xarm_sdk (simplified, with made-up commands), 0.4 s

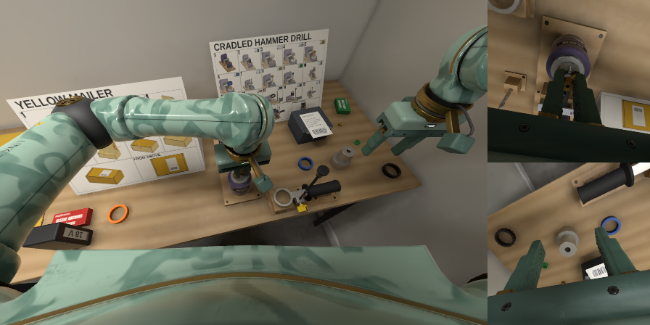R 346 -325 219, 0 1 -100, 0 100 1, 61. L 328 2 149, 10 2 -100, -21 98 0, 12. Base. Camera 115 -1 555, 51 -1 -86, -1 -100 0
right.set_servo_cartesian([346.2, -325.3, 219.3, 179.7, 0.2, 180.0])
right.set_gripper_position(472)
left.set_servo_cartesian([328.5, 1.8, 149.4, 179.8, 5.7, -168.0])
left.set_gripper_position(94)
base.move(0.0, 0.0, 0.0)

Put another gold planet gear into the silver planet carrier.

right.set_servo_cartesian([346.4, -325.5, 219.2, 179.7, 0.2, 180.0])
left.set_servo_cartesian([329.6, 2.7, 131.6, 179.9, 5.7, -167.9])
left.set_gripper_position(1)
base.move(0.1, -0.2, 0.0)
